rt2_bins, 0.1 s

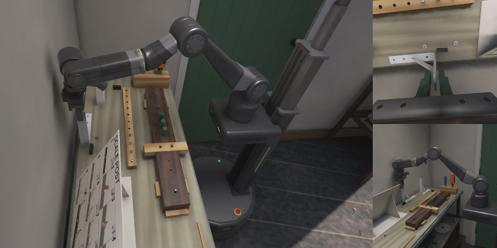R 768 97 181, 0 0 -100, 1 100 0, 16. Base. Camera 645 829 871, -27 -67 -69, -96 21 17

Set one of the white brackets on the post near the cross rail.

0 128 128 128 128 128 128 255 128 128 128
